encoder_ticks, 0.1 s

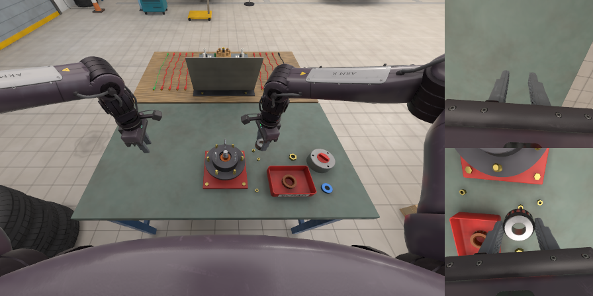R joints 104 30 -120 90 -67 12 -131, 522 -163 155, 0 0 -100, 98 18 0, 49. L joints 116 52 -126 103 -72 12 -127, 479 287 193, 0 0 -100, -100 -9 0, 30. Torso joints 785. Base. Head 0 55. Camera 129 1 684, 57 0 -82, 0 -100 0
3236,2390,683,3078,1283,2183,562,49,3366,2641,613,3221,1233,2179,603,30,785,0,0,2048,2047,2674

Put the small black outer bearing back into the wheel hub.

3259,2352,712,3097,1255,2205,573,39,3366,2642,613,3221,1233,2179,603,30,785,0,0,2048,2049,2675
